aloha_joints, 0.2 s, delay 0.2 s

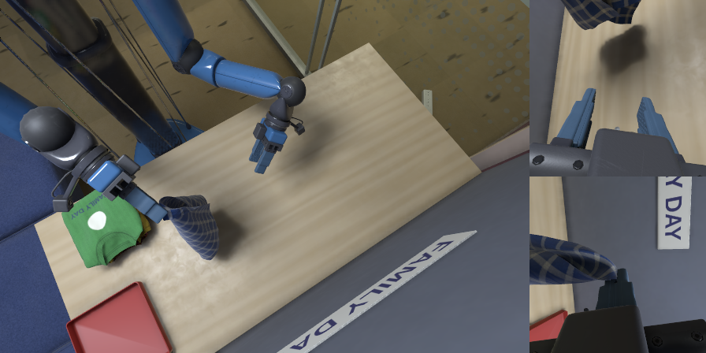R joints -30 11 135 -9 -84 -82, 535 7 451, 83 30 -47, 45 13 88, 2. L joints 32 3 100 51 -103 -133, 469 259 190, 33 -69 -65, -80 16 -57, 52. Torso joints 796. Base. Camera 721 128 993, -25 15 -96, 54 84 0
[0.557, 0.047, 1.749, 0.891, -1.800, -2.324, 0.56, -0.527, 0.187, 2.365, -0.162, -1.474, -1.439, 0.02, 0.796, 0.000, 0.000, 0.000]

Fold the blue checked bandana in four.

[0.558, -0.026, 1.708, 1.028, -1.690, -2.209, 0.48, -0.527, 0.187, 2.366, -0.162, -1.473, -1.440, 0.01, 0.796, 0.000, 0.000, 0.000]
